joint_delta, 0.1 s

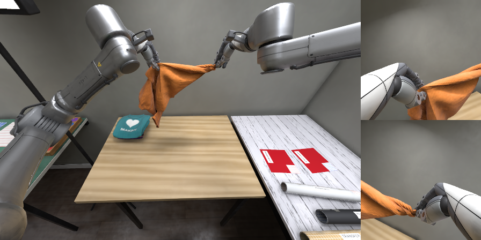R joints 126 74 -118 122 47 -41 105, 691 -176 503, 37 23 -90, 93 -2 37, 0, tips 19 51 132, 26 59 136, 7 54 134, -11 52 131. L joints 69 41 -33 118 41 -92 72, 690 77 497, 32 -33 -89, -94 -2 -33, 0, tips 18 -46 132, 24 -63 135, 6 -62 135, -12 -58 131. Torso joints 748. Base. Camera 141 -4 676, 76 -2 -65, -3 -100 0

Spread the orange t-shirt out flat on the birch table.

R521483486500515470523500t501517492i496485494m500496498r500500500 L478494503514485503525499t501483492i499514494m500507497r500500500 B500500500
